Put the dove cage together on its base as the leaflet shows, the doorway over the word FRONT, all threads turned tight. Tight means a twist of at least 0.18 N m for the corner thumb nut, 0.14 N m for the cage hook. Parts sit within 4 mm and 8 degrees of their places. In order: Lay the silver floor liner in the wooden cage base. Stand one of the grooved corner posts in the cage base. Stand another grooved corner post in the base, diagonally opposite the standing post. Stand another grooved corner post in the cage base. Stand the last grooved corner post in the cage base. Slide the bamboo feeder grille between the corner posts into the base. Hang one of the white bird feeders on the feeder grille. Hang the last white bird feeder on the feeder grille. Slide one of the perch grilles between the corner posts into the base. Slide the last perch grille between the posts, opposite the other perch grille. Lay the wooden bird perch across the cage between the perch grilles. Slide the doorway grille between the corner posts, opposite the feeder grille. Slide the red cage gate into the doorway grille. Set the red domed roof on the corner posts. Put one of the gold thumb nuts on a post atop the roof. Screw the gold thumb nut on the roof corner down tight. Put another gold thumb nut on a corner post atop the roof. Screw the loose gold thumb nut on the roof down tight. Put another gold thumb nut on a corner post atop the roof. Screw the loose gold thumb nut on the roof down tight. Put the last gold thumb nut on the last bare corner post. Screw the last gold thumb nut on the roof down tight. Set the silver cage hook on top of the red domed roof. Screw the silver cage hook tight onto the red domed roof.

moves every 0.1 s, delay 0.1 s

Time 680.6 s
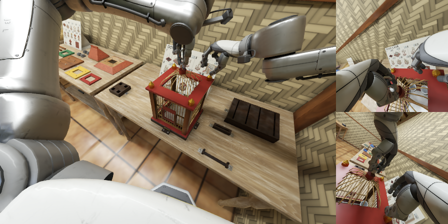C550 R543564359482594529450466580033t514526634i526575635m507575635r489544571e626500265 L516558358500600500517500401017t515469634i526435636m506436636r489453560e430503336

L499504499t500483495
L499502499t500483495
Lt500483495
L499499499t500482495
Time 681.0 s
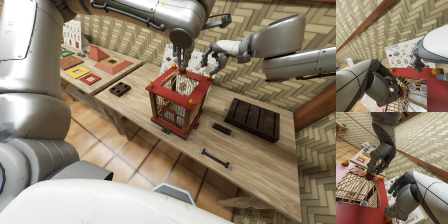C550 R543564359482594529450466580033t514526634i526575635m507575635r489544571e626500265 L516559358500600500517500401017t515469634i526435636m506436635r489453560e430504336

Lt500482495m500507497
L499499499500501500500t500482495
L499499499500508500500t500482495
L500499499500517500500t500482495
L500499498500531500500t500482495
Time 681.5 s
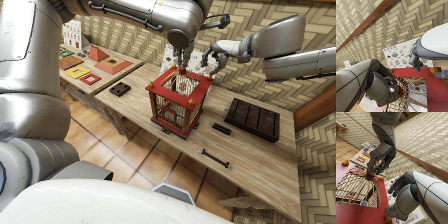C550 R543564359482594529450466580033t514526634i526575635m507575635r489544571e626500265 L516559358500600500508500400017t515469634i526435636m506436635r489453560e429504336

L500499498500545500500t500483495e460516495
L500499498500553500500t499483495
L500499497500554499500t499483495
L500499497499554499500t499483495
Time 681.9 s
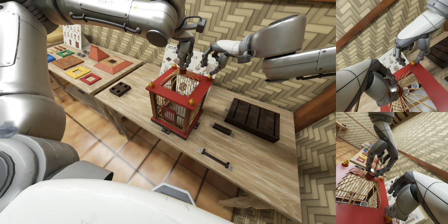C550 R544564359482594529450466580033t514526634i526575635m507575635r489544571e627499265 L516559357498600500444499417017t515468634i526435636m506436635r489453560e414510334

L500499497499554499500t499483495
L500499497499554499500t499483495
L500499497499554499500t499483495
L500499497499553499500t499483495
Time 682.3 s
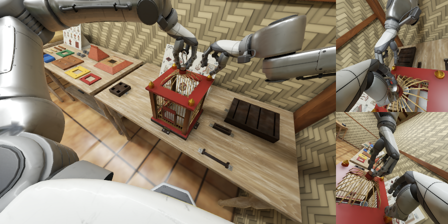C550 R544564359482594529450466580033t514526634i526575635m507575635r489544571e626499265 L516559357499600501401499484017t515468634i526435636m506436635r489453560e406517333

L500498497499554500500t499483495e532520520
L500498497499554500500t499483495
L500498497500554500500t499483495
L500498497500548501500t499483495e550511516
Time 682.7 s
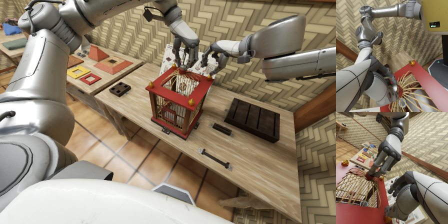C550 R543564359482594529450466580033t514526634i526575635m507575635r489544571e626500265 L516560357501600500420501560017t515468634i526435636m506436635r489453560e417525340

L500498497500539501500t499483495
L500498497500525501500t499483495
Lt499482495m500506497
Lt499482495
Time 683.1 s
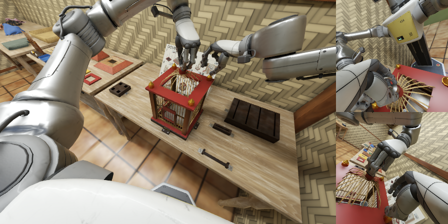C550 R543564359482594529450466580033t514526634i526575635m507575635r489544571e626499264 L516559356501600499458501591017t515469634i526436636m506437635r489453560e432529345

Lt499482495
Lt499485496i498508498m500505498
L499498498t500494498i499503499m500502499
L499499499501498501500t500501500i500499500m500499500
L499499501501496501500
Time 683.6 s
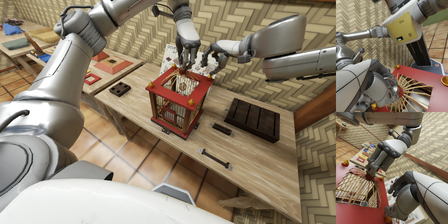C550 R543564359482594529450466580033t514526634i526575635m507575635r489544571e626499264 L516559356501600499458501591018t515470634i526436636m506437635r489453560e433529345

L498498501501494501500i500499500m500499500
L498499501500490500500t500501500m500499500e492497498
L499499500500484500500t500502500i500499500m500499500
L498499500500471500500t499505500i500493499m500494499r500501502
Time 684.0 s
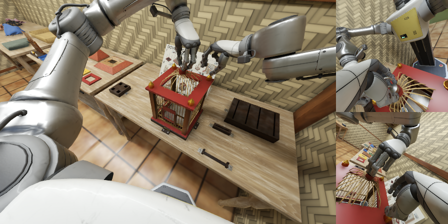C550 R543564359482594529450466580033t514526634i526575635m507575635r489544571e626500265 L516559357500600500447500585022t515471634i526433636m507433636r489453560e431528345

L498500499501459500500t500503500i499491499m500491499r500502506
L498499499501453499500t500501500i500494500m500492499r500503507e458487484
L499499498501452499500t500498500m500497500r500502507
L499499498500452499500i500501500m500501500r500501505
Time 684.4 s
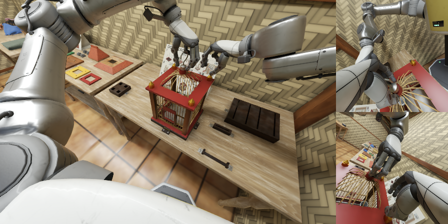C550 R543564359482594529450466580033t514526634i526575635m507575635r489544571e627499265 L516559357499600500408499540033t514474634i526425636m507425635r489456567e417524340

L500499498500452499500
L501499498501453499500
L501499497502454499500r500500501
L501499497501453499500
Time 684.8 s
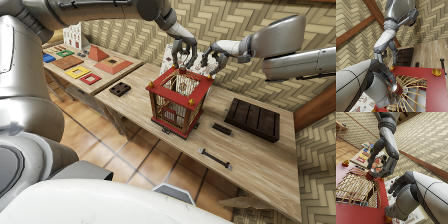C550 R544564359482594529450466580033t514526634i526575635m507575635r489544571e626500265 L515560357498600499405498470030t515473634i526426635m507426635r489457571e406516333

L501499497501452499500e512486501
L501499498501452499500
L501498498502453500500
L502498498502458500500
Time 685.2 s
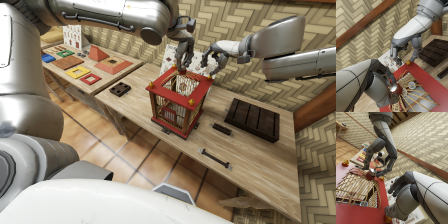C550 R544564359482594529450466580033t514526634i526575635m507575635r489544571e627500265 L515560357500600499448499415030t515473634i526426635m507426635r489457571e410510333

L502499499501465501500e534485505
L500499499501478501500
L500498498501491501500
hold
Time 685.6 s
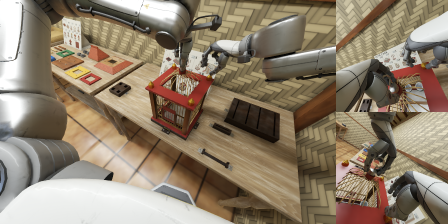C550 R543564359482594529450466580033t514526634i526575635m507575635r489544571e626499265 L516559357500600500488500401030t515473634i526426635m507426635r489457571e421505334

hold
L499500499500501500500t500498500i500501500
L499500499500502500500t501495500i500504500m500504501
L499499499500504500500t501494500i500508500m500507501
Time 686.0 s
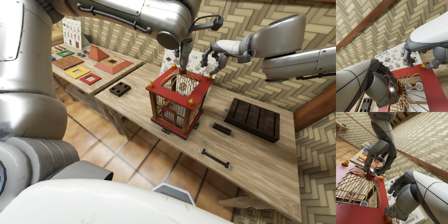C550 R544564359482594529450466580033t514526634i526575635m507575635r489544571e626499265 L516559357500600500487500401029t515472634i526427635m507426635r489457571e422504334

L500499499500506500500t501495500i500505500m500505500
L500499499500511500500t501495500m500505500
L500499499500518500500t500494498i499504499m500504498
L499499499500531499500t502483494i498510497m500509496r500500497
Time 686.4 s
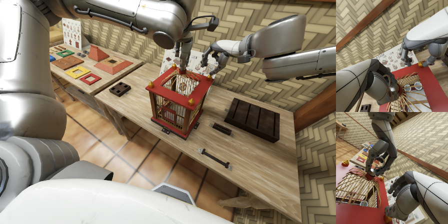C550 R544564359482594529450466580033t514526634i526575635m507575635r489544571e626499265 L516559357499600500474499403020t516467635i526431636m506432636r489457571e420506334

L499500499500542499500t502480492i498511496m500510495e468516494
L499499499500547499500t502480493i499511496r500500497
L499498499500548499500t502477492i498513496m500511496r500500497
L499498499500547499500t502473490i498515495m499513495r500500497
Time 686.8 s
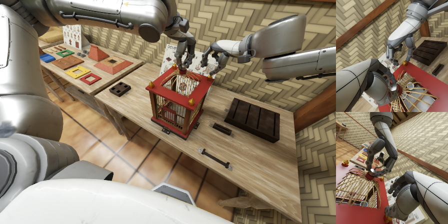C550 R544564359482594529450466580033t514526634i526575635m507575635r489544571e627499265 L516559357499600500422499437017t516465634i526432635m507433635r489457568e408511332

L500498499500546499500t503471488i497516494m499514494r500500497
L500498499499546500500t502472489r500499497
L500498499499547500500t502473489m500512494r500499497
L500498499499547500500t502474490i498515495r500499497
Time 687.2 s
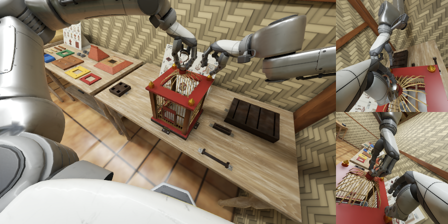C550 R544564359482594529450466580033t514526634i526575635m507575635r489544571e626499265 L515559357499600501400499502016t516465634i525432635m506434635r489456564e406517333

L500498499499548500500t502475490m500511495e536518520
L501498499499549500500t502476491i498514495r500499498
L501498499500547501500t501477491
L501498498500541501500t501477491m500511495r500498499e544508513
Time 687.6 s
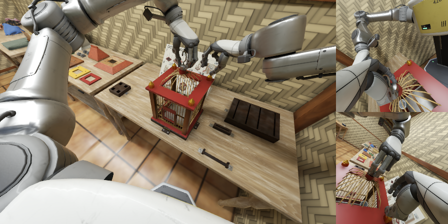C550 R543564359482594529450466580033t514526634i526575635m507575635r489544571e626499265 L516559357501600501426500567016t516465634i526432635m506433635r489455561e419525341

L500498498499533501500t501478492
L500498498500519501500t501477492i497513496
L500498498500507502500t501477492m500510496
Lt501477492
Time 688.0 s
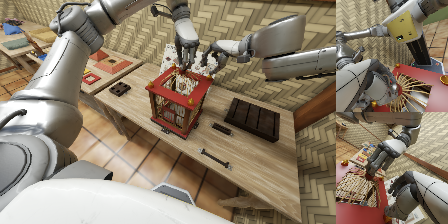C550 R543564359482594529450466580033t514526634i526575635m507575635r489544571e626499265 L516560357501600500458500591016t516465634i526432635m507433635r489453560e432528345

Lt500484495i499510497m500507497
Lt500484495i499509497m500506497
Lt500484495
Lt500484495
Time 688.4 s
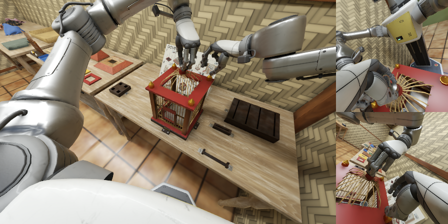C550 R543564359482594529450466580033t514526634i526575635m507575635r489544571e626499265 L516560357500600500458500591017t516466634i526432635m507433635r489453560e433528345

L500497498t500483494
Lt500483494i498510497m499507497
Lt500482494
Lt500482494
Lt500481494m500508497
Lt500490498i499505499m500504499
L500497498500499500500t500501500i501500500m501500500
L499497498500497500500i500499500m500499500
L499498498501495499500
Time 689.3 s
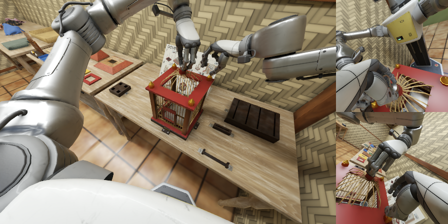C550 R543564359482594529450466580033t514526634i526575635m507575635r489544571e626499265 L516559357500600500457500590020t516468634i526432636m507433635r489453560e433527345

L499499498501492500500t500500499i499499500m499499500
L499499498500486500500i500498500
L499499499500475500500t500503500i500496500m500496500e479496495
L499500499500463500500
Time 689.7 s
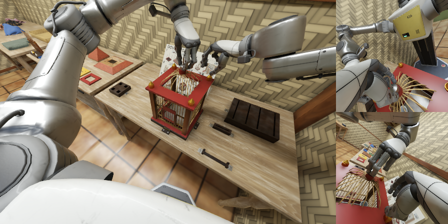C550 R543564359482594529450466580033t514526634i526575635m507575635r489544571e626499265 L516559357500600500442500581023t515469634i526430636m506431636r489453560e429527344

L499499498500455499500e460488485
L499499498500452499500i500499500m500498500r500502505
L499499498501452499500m501499500
L499499498501452499500r500501506
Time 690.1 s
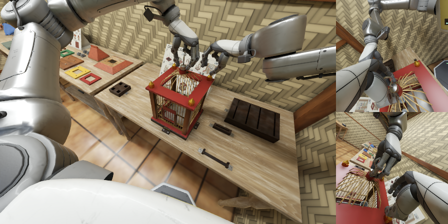C550 R543563359482594529450466580033t514526634i526575635m507575635r489544571e627499265 L516559357498600500404499528029t515472634i526427636m506427635r489454563e414521338

L500499497501453499500r500501506
L500499497501454499500r500501505
L500500497501454499500r500501504e500485494
L501500498501453499500
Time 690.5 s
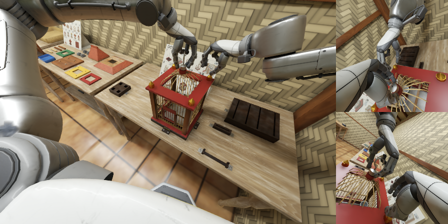C550 R544564359482594529450466580033t514526634i526575635m507575635r489544571e626499265 L515559357499600499409499459029t515472634i526427636m507427635r489456570e406513331

L501500498501452499500
L501500498501452500500e530485507
L501499499501456501500
L501499499501462501500
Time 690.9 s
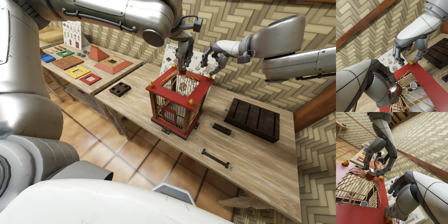C550 R544564359482594529450466580033t514526634i526575635m507575635r489544571e627500265 L516559357500600499458499409029t515472634i526427636m507427635r489456571e412507332

L501499498501474501500
L500499499501488501500
hold
hold
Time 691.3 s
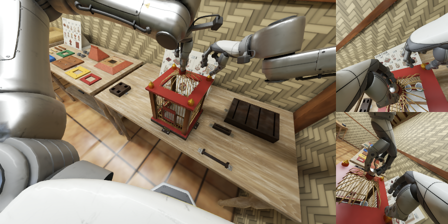C550 R543564359482594529450466580033t514526634i526575635m507575635r489544571e626500265 L516559357500600500488500401029t515472634i526427636m507427635r489456571e422503334

hold
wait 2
L500500499
hold
hold
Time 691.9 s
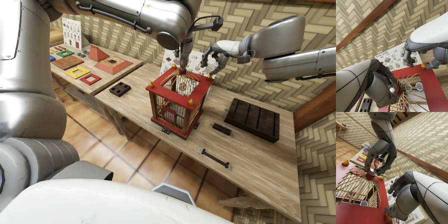C550 R544564359482594529450466580033t514526634i526575635m507575635r489544571e626500265 L516559357500600500488500401029t515472634i526427636m507427635r489456571e423503334

hold
L500500499500501500500t500497500i500504500m500504500
L500500499500502500500t501495500i500505500m500505500
L499499499500503500500i500506500m500505500
L499499499500506500500t501496500i500506500m500506500
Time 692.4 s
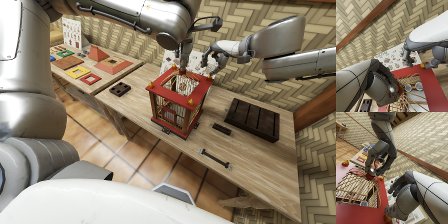C550 R544564359482594529450466580033t514526634i526575635m507575635r489544571e626500265 L516560357500600500486500401022t515469634i526431636m507430636r489456571e422503334

L499499499500511500500t500500499i500501500m500502499
L499499498500518500500t501488497i499506498m499506497r500500498e484506497
L499499498500531499500t502476492i498511496m499511495r500500497
L499499498500542499500t503470489i497516494m499514494r500500497
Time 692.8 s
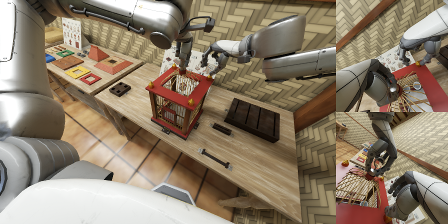C550 R543564359482594529450466580033t514526634i526575635m507575635r489544571e626499265 L516559357499600500464499407018t516466634i526432636m506432635r489456570e418504333

L499499499500547499500t503472489m500514494r500500497
L500499499500548499500t503472489i497518494m500515494r500500497e480512496
L500498499500547499500t502473489m500514494r500500497
L500498499500546500500t502474490i498517494r500500497
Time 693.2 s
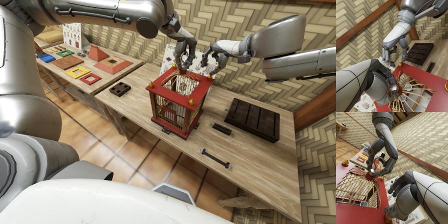C550 R544564359482594529450466580033t514526634i526575635m507575635r489544571e627500265 L516560357499600500412500452016t516465634i525432636m507433635r489456566e406511331

L500499499499546500500t502475490i498516494m499513494r500499497
L500499499499547500500t501477492i498515495m499512495r500499497
L500498499499548500500t501478492i497513495m500511495r500499497
L501498500499548500500t501480493i497512496r500499498
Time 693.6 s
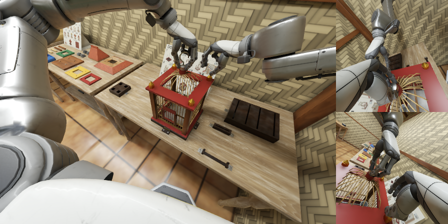C550 R544564359482594529450466580033t514526634i526575635m507575635r489544571e627500265 L515560357500600501402499520015t516465634i527433636m506433635r489455562e408517334

L501499499499548500500t501481493m500510496e542518520
L501498499499547501500t501481494m500510496r500499499
L501498499500541501500t501481494
L501499499500533501500t501481494
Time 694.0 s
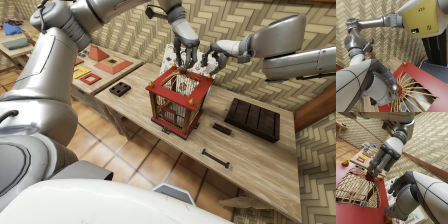C550 R543564359482594529450466580033t514526634i526575635m507575635r489544571e626499265 L516559357501600500438500579016t516465634i526433636m506433635r489454561e424525342

L501498498500519501500t500481494e525501505
Lt500481494
L500499498500501501500t500481494
Lt500482494i498511496m500509496
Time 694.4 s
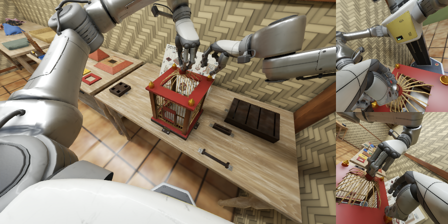C550 R543564359482594529450466580033t514526634i526575635m507575635r489544571e626499265 L516560357501600500458500591016t516465634i526433636m506433635r489454560e433526344

Lt500486495i498508497m500507497
L501498499500499501500t500495499i499503499m500502499
L501498498500498501500t500501500i500499500m500499500
L500498498500497500500
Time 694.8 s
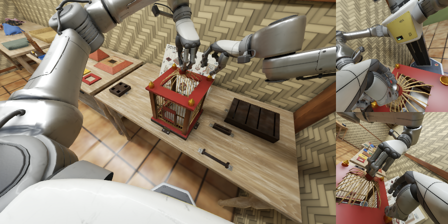C550 R543564359482594529450466580033t514526634i526575635m507575635r489544571e626499265 L516559357500600500457500591018t516466634i526432636m506433636r489454560e433526344

L500499499500494500500i500499500m500499500
L500499499500489500500t500500499m500499500
L499499498500481500500t500502500i500497500m500497500
L498499498500469500500t499505500i499495500m500494500r500501503e471494492
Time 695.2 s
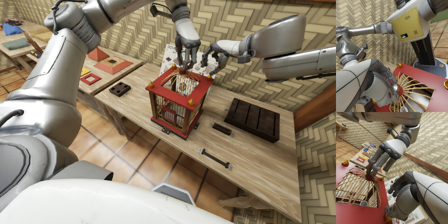C550 R543564359482594529450466580033t514526634i526575635m507575635r489544571e626499265 L516559357500600500446500584021t515469634i527431636m506432636r489454560e430526344

L498499498501458500500t499505500r500502506
L498499498501453499500t500503500r500503507
L499499498500452499500t500501500r500501506e463482481
L499499498500452499500t500499500r500500505
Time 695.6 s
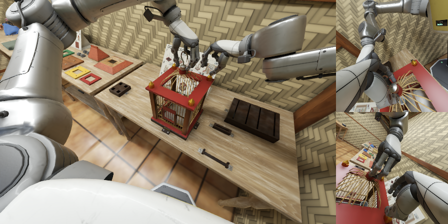C550 R543564359482594529450466580033t514526634i526575635m507575635r489544571e627499265 L516560357499600500407499536031t515473634i526426636m506426636r489457567e416521339

L500499498501452499500
L500499498501454499500r500500502
L500499497501455499500
L501499497501454499500
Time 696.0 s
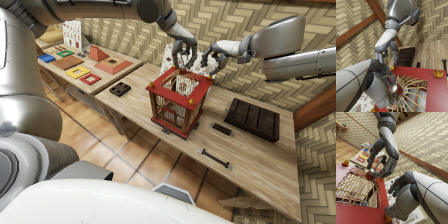C550 R544564359482594529450466580033t514526634i526575635m507575635r489544571e627500265 L515560357499600499406498467030t515473634i526426636m506426636r489456571e406512331

L501499498501453500500
L501499498501452500500e525485505
L501499499502453500500
L501499499502459501500
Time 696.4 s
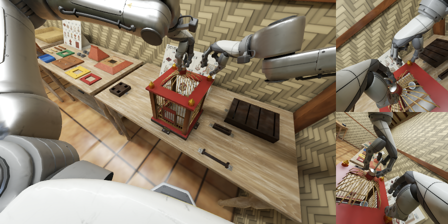C550 R544564359482594529450466580033t514526634i526575635m507575635r489544571e627500265 L516560357500600498450499414030t515473634i526426636m506426636r489456571e411506331

L501499499501467501500
L500498499501481501500
L499498499501493501500
hold
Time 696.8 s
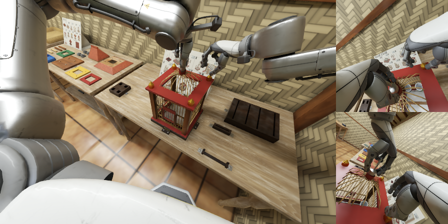C550 R543564359482594529450466580033t514526634i526575635m507575635r489544571e626500265 L516560357500600500487500401030t515473634i526426636m506426636r489456571e422502333

hold
L500500499500501500500t500499500i500503500m501502500
L500500499500502500500t501495500i500506500m501506500
L500499499500504500500t501492501i500506500
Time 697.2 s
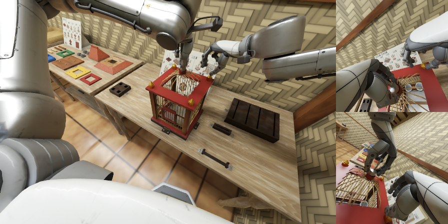C550 R544564359482594529450466580033t514526634i526575635m507575635r489544571e626500265 L516560357500600500487500401028t515472634i526428636m507427636r489456571e422502333

L500499499500506500500t501496501i500506500m500506500
L499499498500511500500t500499500i500505500m500501500e491503498
L499499498500518500500t501489496i499506498m499506497r500500499
L499499498500531500500t502478492i498511496m499511495r500500497
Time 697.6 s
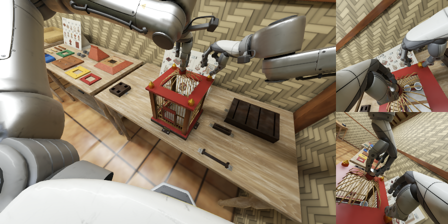C550 R543564359482594529450466580033t514526634i526575635m507575635r489544571e626500265 L516559357500600500473500404020t515468635i526432637m507431636r489456571e420502332

L499499499500542500500t502476491i497513495m499512495
L499499499500547499500t502477491i498513495m500512495r500500497e471515494
L499498499500548499500t502477491m500512495r500500497
L499498500500547499500t502476491r500500497
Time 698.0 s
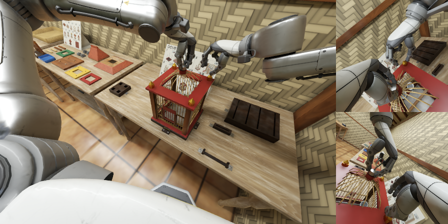C550 R544564359482594529450466580033t514526634i526575635m507575635r489544571e627499265 L516560357499600500422499437015t516465634i526433635m506432635r489456567e409507330

L500498500499546499500t502477491i497513495m500513494r500500497
L500498500499546499500t501477491r500499497
L500498500500547499500t501477492i497512496m500512495r500499497
R500500499 L501498500500547500500t501478492r500499497
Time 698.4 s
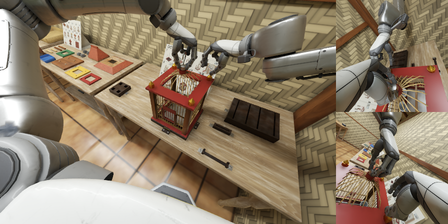C550 R544564359482594529450466580033t514526634i526575635m507575635r489544571e626499265 L516560357500600501400500502015t516465634i526434635m506433635r489456563e407513332

L501498500499548500500t501478492r500499498e536520522
L501498500499549500500t501478492
L502498499499548500500t501479492m500511495r500498499
L502498499500542501500t501479492e545510514
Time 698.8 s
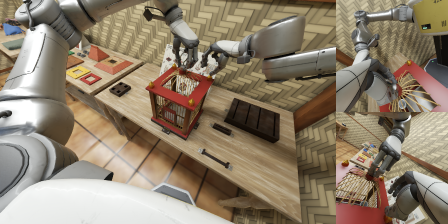C550 R544564359482594529450466580033t514526634i526575635m507575635r489544571e627500265 L516560357501600501426500567016t516465634i526433635m506433635r489454561e419522340

L502498499500533501500t501479493
L501498498500519501500t500479493
Lt500479492
Lt500479492
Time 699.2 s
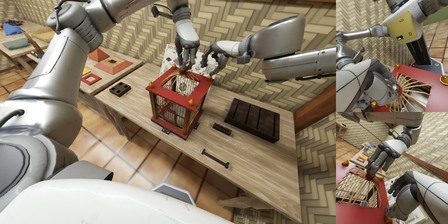C550 R543564359482594529450466580033t514526634i526575635m507575635r489544571e626500265 L516560357501600500458500591016t516465634i526434635m506433635r489453560e432526344

Lt500479492
Lt500484495i498509497m500508497
L501498498500499500500t500494499i499503499m500503499
L501498498500498500500t500501500i500499500m500499500
L501498499500497500500
